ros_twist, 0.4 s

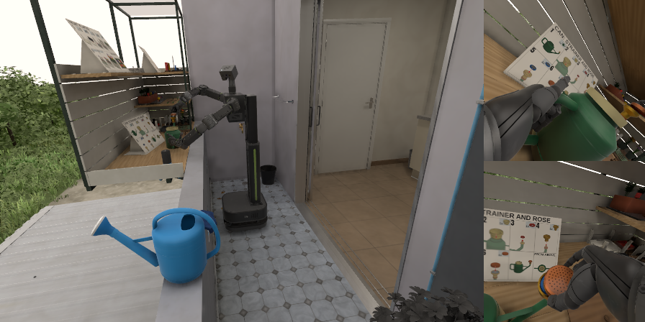R 588 -95 257, 28 41 -87, 82 -58 0, 36, tips 13 7 104, 13 74 105, 6 38 53, -9 35 47, -18 35 43. L 584 181 99, -4 -100 1, -100 4 -1, 0, tips 57 -79 67, 19 -36 49, 4 -35 44, -10 -35 44, -24 -39 53. Base. Camera 263 2242 594, -11 -93 -34, -99 13 -5

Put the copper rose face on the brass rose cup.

right_twist: {linear: {x: 0.010, y: 0.020, z: -0.035}, angular: {x: 0.00, y: 0.00, z: 0.00}}
right_gripper: {position: 0.021}
right_thumb: {thumb_x: 0.000, thumb_y: 0.000, thumb_z: 0.000}
right_index: {index_x: 0.000, index_y: 0.000, index_z: 0.000}
right_middle: {middle_x: 0.000, middle_y: 0.000, middle_z: 0.000}
right_ring: {ring_x: 0.000, ring_y: 0.000, ring_z: 0.000}
right_little: {little_x: 0.000, little_y: 0.000, little_z: 0.000}
left_twist: {linear: {x: 0.000, y: 0.000, z: 0.000}, angular: {x: 0.00, y: 0.00, z: 0.00}}
left_gripper: {position: 0.000}
left_thumb: {thumb_x: 0.000, thumb_y: 0.000, thumb_z: 0.000}
left_index: {index_x: 0.000, index_y: 0.000, index_z: 0.000}
left_middle: {middle_x: 0.000, middle_y: 0.000, middle_z: 0.000}
left_ring: {ring_x: 0.000, ring_y: 0.000, ring_z: 0.000}
left_little: {little_x: 0.000, little_y: 0.000, little_z: 0.000}
cmd_vel: {linear: {x: 0.000, y: 0.000}, angular: {z: 0.000}}
